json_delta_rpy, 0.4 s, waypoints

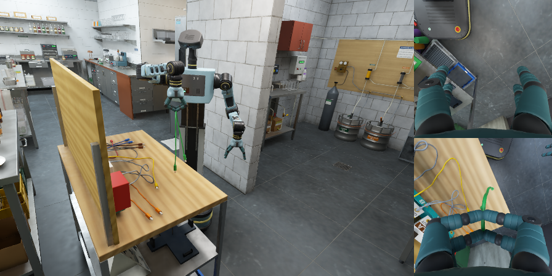R 542 -22 1201, -1 0 -100, -23 97 1, 0, tips 19 -6 108, 19 6 109, -19 7 109, -19 -6 109. L 272 340 834, 0 0 -100, 0 100 0, 112, tips 19 66 131, 19 -66 131, -19 -66 131, -19 66 131. Base. Camera 1660 188 1540, -92 -3 -39, -6 100 5

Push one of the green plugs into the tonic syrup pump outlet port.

{"right": {"position": {"x": 3.3, "y": 3.0, "z": 1.6}, "rotation": {"roll": 0.1, "pitch": -0.4, "yaw": 2.5}, "thumb": {"thumb_x": 0.0, "thumb_y": 14.3, "thumb_z": -13.4}, "index": {"index_x": 0.0, "index_y": -19.8, "index_z": -21.8}, "middle": {"middle_x": 0.0, "middle_y": -19.7, "middle_z": -21.4}, "ring": {"ring_x": 0.0, "ring_y": 19.8, "ring_z": -22.0}}, "left": {"position": {"x": 0.0, "y": 0.1, "z": 0.0}, "thumb": {"thumb_x": 0.0, "thumb_y": 0.1, "thumb_z": 0.0}, "ring": {"ring_x": 0.0, "ring_y": 0.1, "ring_z": -0.1}}, "base": {"forward": 0.1, "left": 0.0, "turn_left": 0.0}}
